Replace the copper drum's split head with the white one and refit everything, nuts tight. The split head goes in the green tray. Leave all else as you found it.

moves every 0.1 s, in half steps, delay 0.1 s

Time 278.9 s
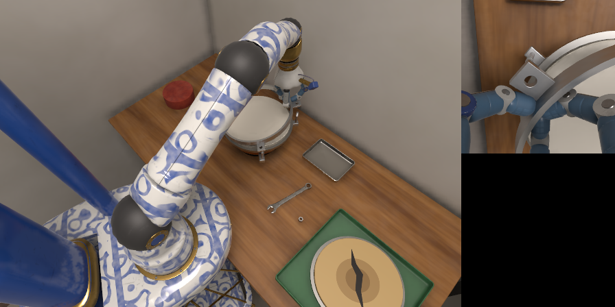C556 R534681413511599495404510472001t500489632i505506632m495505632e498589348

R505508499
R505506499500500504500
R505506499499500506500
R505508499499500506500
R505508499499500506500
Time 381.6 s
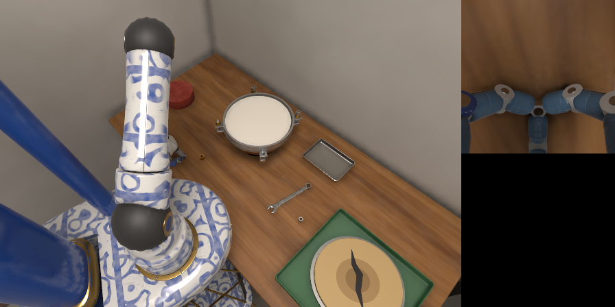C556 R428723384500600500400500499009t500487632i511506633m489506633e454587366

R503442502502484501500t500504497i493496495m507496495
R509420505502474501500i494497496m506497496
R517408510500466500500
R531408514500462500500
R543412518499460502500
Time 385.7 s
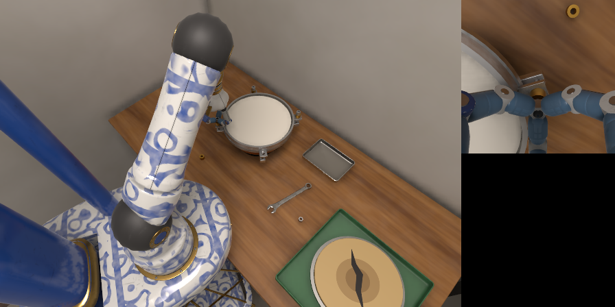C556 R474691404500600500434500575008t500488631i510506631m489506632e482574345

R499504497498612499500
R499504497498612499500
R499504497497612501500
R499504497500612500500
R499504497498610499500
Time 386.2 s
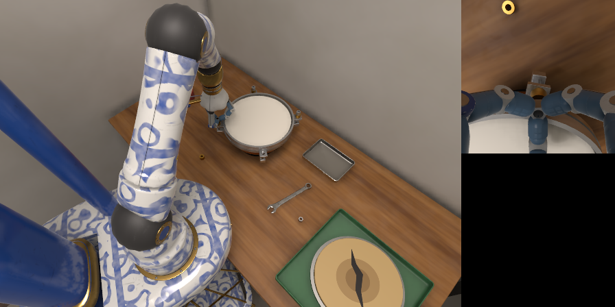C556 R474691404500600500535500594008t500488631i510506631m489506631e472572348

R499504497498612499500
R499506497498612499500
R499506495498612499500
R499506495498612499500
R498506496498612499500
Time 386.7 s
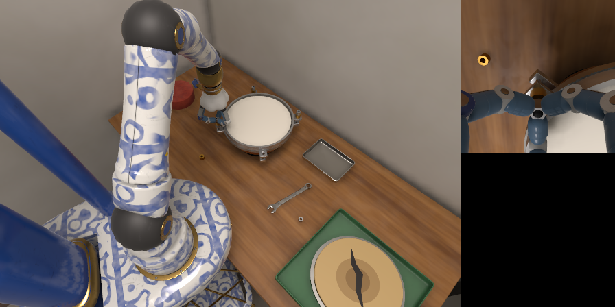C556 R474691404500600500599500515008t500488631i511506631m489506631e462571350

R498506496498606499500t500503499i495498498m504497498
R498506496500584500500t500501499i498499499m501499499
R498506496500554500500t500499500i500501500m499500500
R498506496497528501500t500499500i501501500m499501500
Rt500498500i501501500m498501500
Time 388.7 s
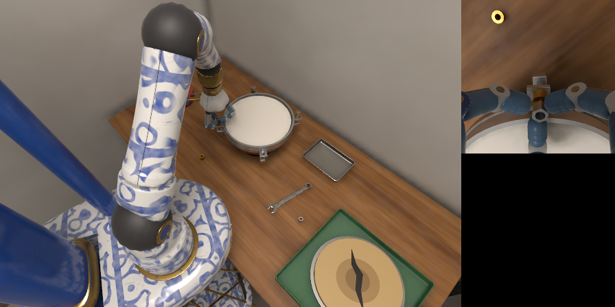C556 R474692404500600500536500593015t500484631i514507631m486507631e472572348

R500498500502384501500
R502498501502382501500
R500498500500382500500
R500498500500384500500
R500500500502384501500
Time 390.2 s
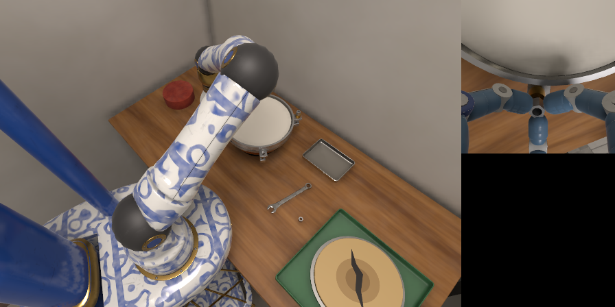C556 R474691404500600500476500403011t500487633i511507633m488507633e502587341

Rt500501499i499499499m502499499
Rt500503498i497498497m505497497
R500500500500508500500t500505497i496498496m507496496
R500500500500550500500m506497496
R498500499499594502500m505497497
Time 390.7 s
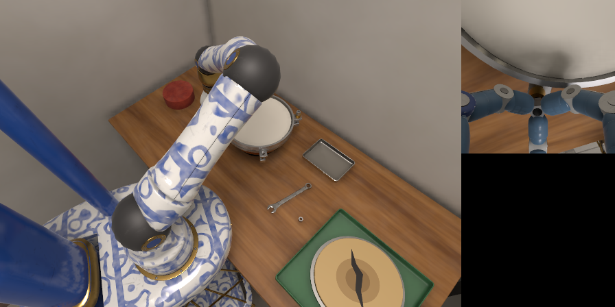C556 R474691404500600500476500403009t500487633i510506632m488507633e501587341

R498500499497614501500
R500500500497616501500i495497496m506496496
R500500500498616499500t500505498i494497496
R498500499498616499500
R498500499498618499500m506495496
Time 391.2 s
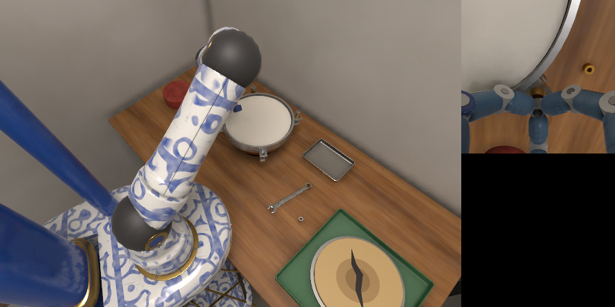C556 R474691404500600500402500480009t500488632i510506632m489507632e490578343

R500502500498618499500t500505497
R501502498497616501500
R501502498497616501500
R501502498498618499500e470488508
R501502498498616499500
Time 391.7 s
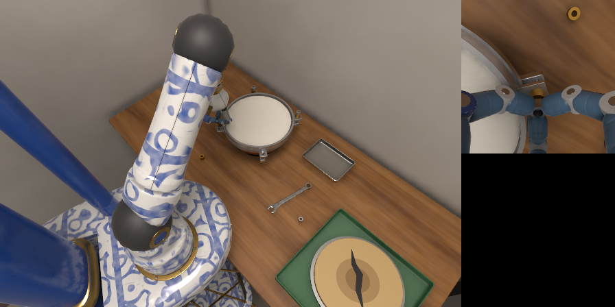C556 R474691404500600500440500580008t500488632i510506632m488507632e480574345

R501502498498618499500
R499504497498618499500
R500504496498616499500
R502504497497614501500
R500504496497616501500
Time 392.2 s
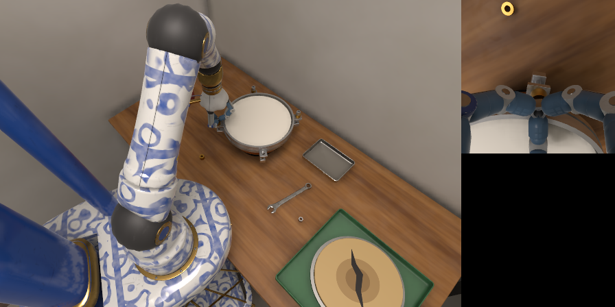C556 R474691404500600500536500593008t500489632i510507632m489507632e472571347

R500504496498618499500
R500504496498618499500
R501504494498618499500
R501506494498618499500
R500506493498616499500t500503498i494497496m504497497
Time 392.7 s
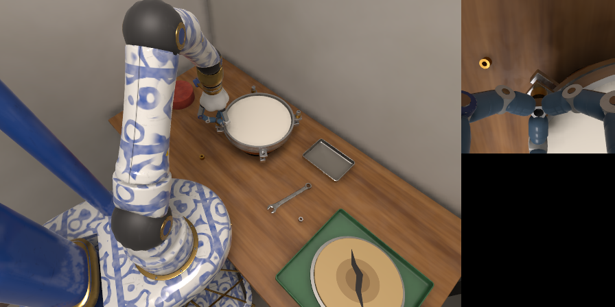C556 R474691404500600501600500508008t500488632i511506632m489506632e463570350

R500504493498600499500t500501499i498499499m501499499
R499504495498578499500t500500499i500501500m499501500
R499504495498544499500t500499500i501502501m498501501
Rt500499500i501502500m498501501
Rt500498500i501502500m497502500
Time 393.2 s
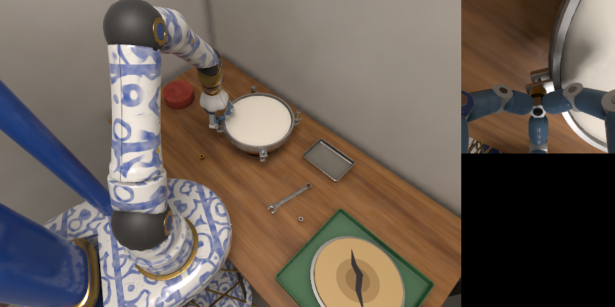C556 R474691404500600501574500433011t500486632i513506632m489507632e455571352

Rt500498500i501502500
R501502498500492500500
R500500500499450502500i501501499
R500500500499404502500i500500499
R500500500502386501500
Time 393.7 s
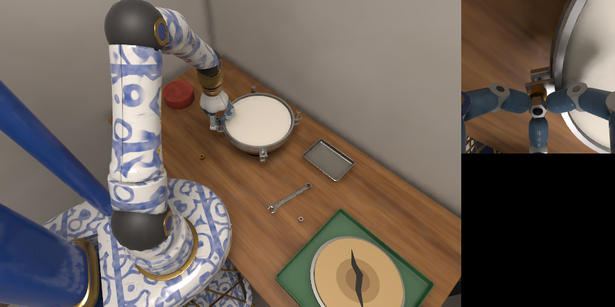C556 R474691404500600500589500454017t500484632i514509632m486509632e458571351

R500498500502384501500t500499500i500500501m499500501
R499498502501382503500
R499498502501382503500
R500498500502384501500i500499500
R500500500502384501500
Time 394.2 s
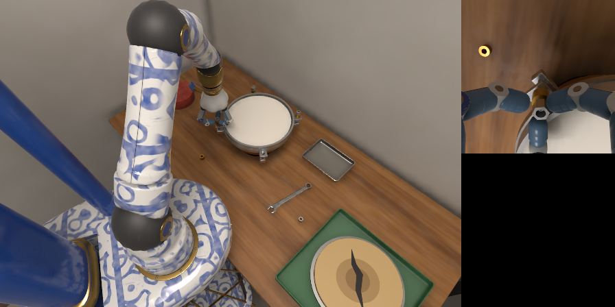C556 R474691404500600500580500560018t500483632i515509633m485509632e468571349

R500500500502382501500
R502500501501382503500
R500498500501384503500
R500498500502382501500
R500500500502384501500
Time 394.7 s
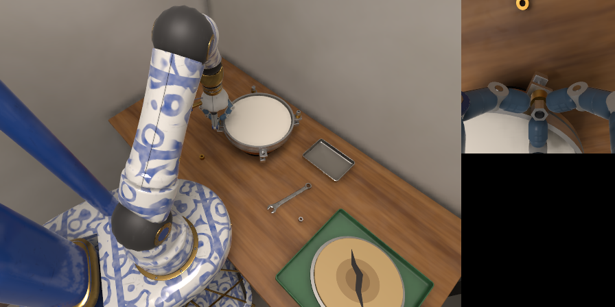C556 R474691404500600500491500600018t500483632i515508633m485509632e476573347

R500500500502386501500
R499498502502384501500e544518489
R500498500502384501500
R502498501502384501500
R500500500503382499500
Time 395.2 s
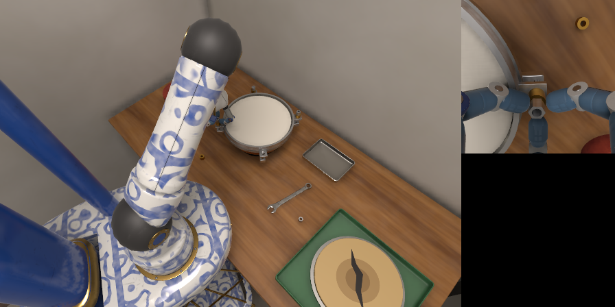C556 R474691404500600500407500536018t500483632i515508633m485509632e487577344

R500500500503382499500
R500498500502382501500
R500500500502384501500
R500500500503386499500t500502500i497499500m502499500
R500500500503402499500t500505500i496498500m504498500
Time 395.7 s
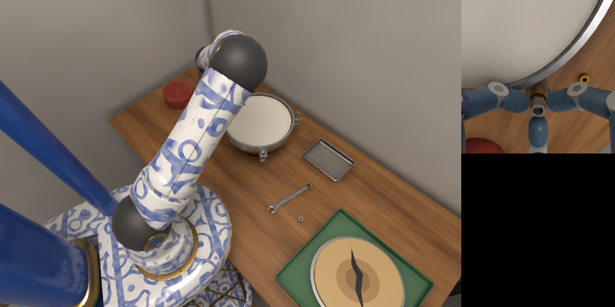C556 R473691404500600500436500423018t500483632i515508633m485509633e499584341

R500498500500422500500i496498500
R500500500500456500500t500504501i499500500m504497500
R500500500t500500499i499499499m501499499
Rt500501498i496497497m504498497
Rt500503497i493496495m506497495
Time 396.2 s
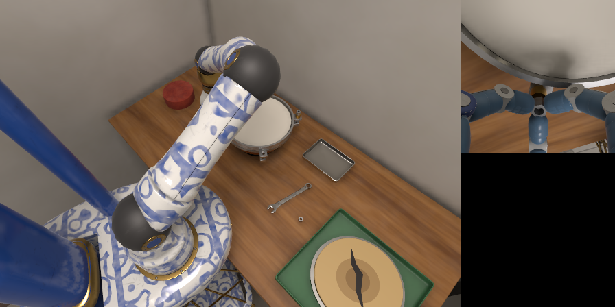C556 R473691404500600500479500402011t500487633i512507633m488507633e502587341

R500500500500508500500t500503498i495497496m505498496
R500500500500550500500i496498497
R500500500499594502500
R500498500497614501500i495497497m505497497e473476507
R498500499497618501500t500503498
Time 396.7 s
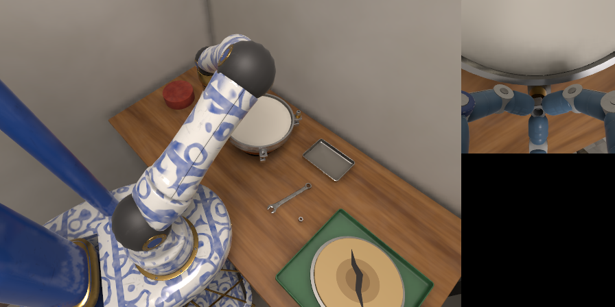C556 R474692404499600500436500423010t500487631i511506632m489507632e497583342

R498500499498618499500i494497496m506497496
R498500499498618499500t500504498
R498500499498618499500
R499500497497616501500
R499500497497616501500
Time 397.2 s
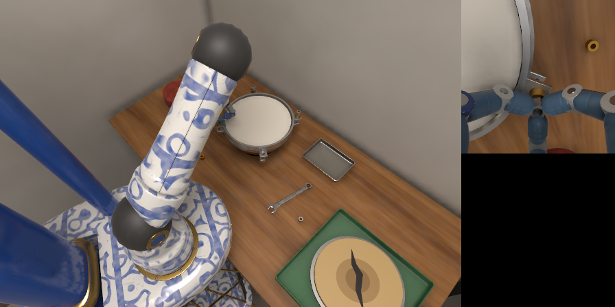C556 R474692404500600500401500515009t500487631i511506631m489506631e489577344

R499500497498618499500
R499502497498616499500
R499502497497616501500
R499502497497618501500
R499502497498616499500
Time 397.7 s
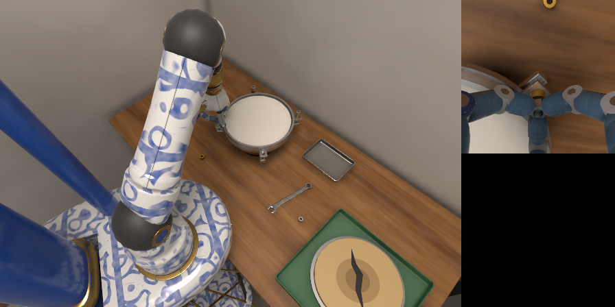C556 R474691404500600500470500595009t500488631i510507631m488506632e478573346

R499502497498618499500
R499502497498616499500
R499504497498616499500
R500504496498618499500
R500504496497616498500
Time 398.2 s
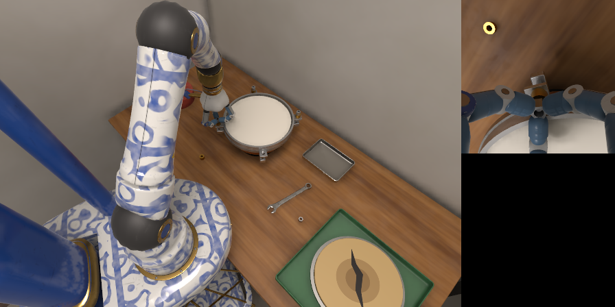C556 R474691404500600501580500559009t500488631i511507631m489507631e466571349

R500504496497616498500
R500504496498618499500
R500504496498614499500t500502499i495497498m504498498e475502506
R499504495498600499500t500501499i498499499m501499499
R499504495498580499500t500500499i500501500m500501500
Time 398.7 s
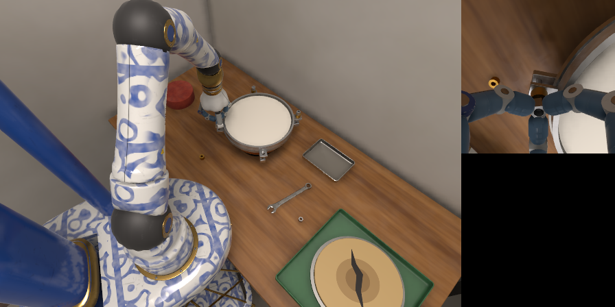C556 R474691404500600500594500465009t500488631i512506631m490506631e459571351

R500504496498546499500t500499500i501501500m499501500
R500504496t500498500i501502500m498502500
Ri501502500m497501500
Rm498501500
R501500498500500500500
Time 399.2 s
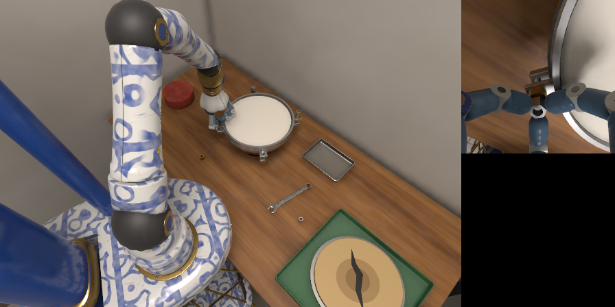C556 R474692404500600500574500432014t500485631i514508632m488508631e456571352

hold
R500500500500472500500
R500500500502426501500
R500498500501394503500i500499500
R500498500501384503500
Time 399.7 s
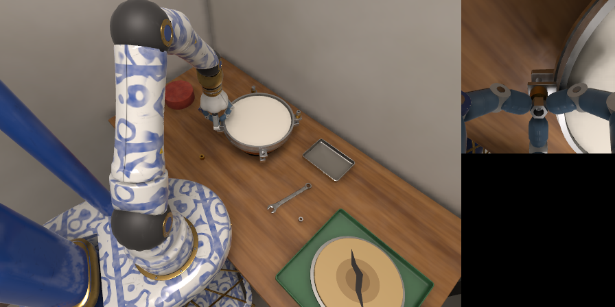C556 R474692404500600500597500475015t500485631i514509632m487508631e460571351

R500500500502384501500
R500500500502384501500
R497498501502384501500i499499499
R500498500502382501500
R500498500502384501500
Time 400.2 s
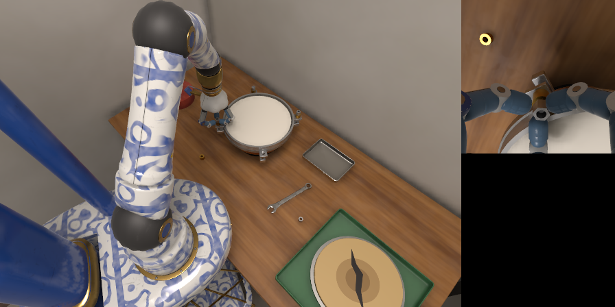C556 R474692404500600500573500568015t500485631i514508632m487508631e467571349

R500500500501384503500
R500500500502382501500
R499498502502382501500
R500498500500384500500
R502500501502384501500
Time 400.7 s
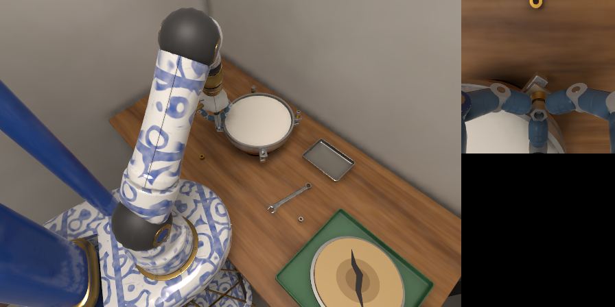C556 R474692404500600500469500595015t500485631i514508631m486508631e478573346

R499498502502384501500
R500498500502382501500m501500500
R500498500503384499500t500499500
R500500500503386499500t500499501i501500501m499500501
R500500500500384500500t500498501
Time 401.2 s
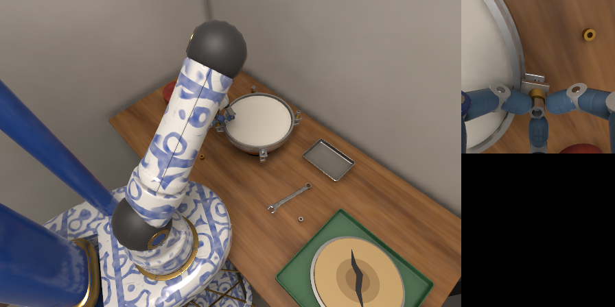C556 R474692404500600500401500514015t500484631i514508631m487508631e488577344

R500500500502382501500i501501501
R500500500503384499500
R500498500503384499500
R500498500502392501500t500505500i496498500m504498500e537530492
R502500501502408501500
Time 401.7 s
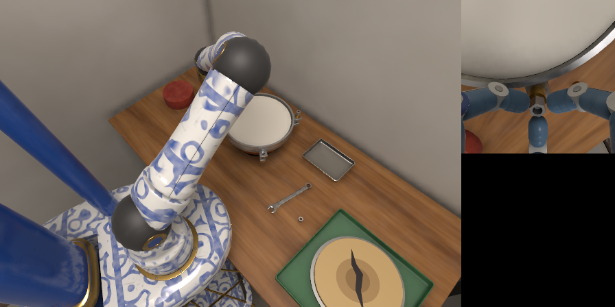C556 R473692404500600500452500412016t500484632i514508632m486508632e500585341

R500500500501438498500t500505500i496497500
R498500499501472498500t500499500i500499500m501500500
Rt500501498i497498497m503498497
Rt500503498i495497496m505497497
Rt500503498i496498497m503498498
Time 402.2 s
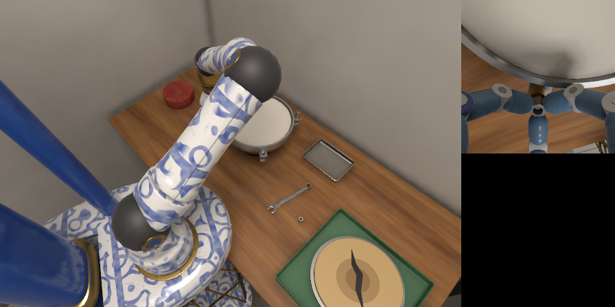C556 R473692404500600500479500402011t500486632i512507632m489506632e502587341

R500500500500528500500t500503498m503498498
R500500500499576502500
R500500500497606501500i496498497m504498497
R500500500497614501500t500503498i495497497
R499500497498618499500t500504498m505497497
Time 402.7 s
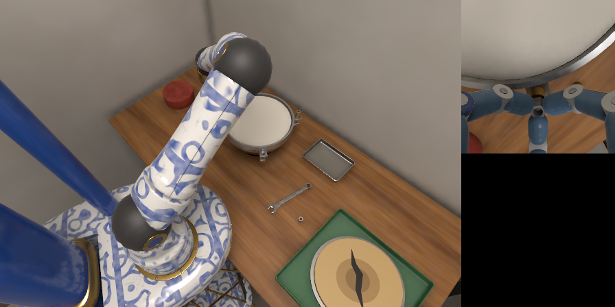C556 R473692404500600500420500440010t500487631i511507632m489506631e496582342

R499500497498618499500i494497497
R499500497497618501500i495497497
R499500497497618501500e470484508
R499500497498618499500
R499502497498618499500
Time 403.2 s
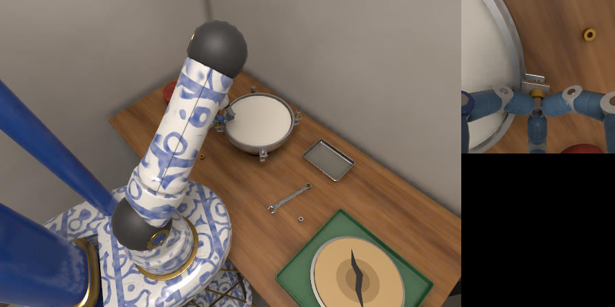C556 R474692404500600500407500536009t500487632i510507631m489506632e488577344

R499502497498616499500
R499502497497616501500
R499502497497616501500
R499502497498616499500
R498502496498616499500
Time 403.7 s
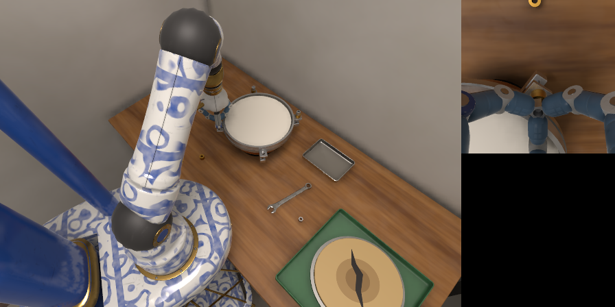C556 R474692404500600500503500600009t500488631i510507631m489506632e476573347

R499504495498618499500
R500504496498618499500i496496497m506496496
R500504496498618499500
R499504495498616499500
R499504495498618499500m505497497
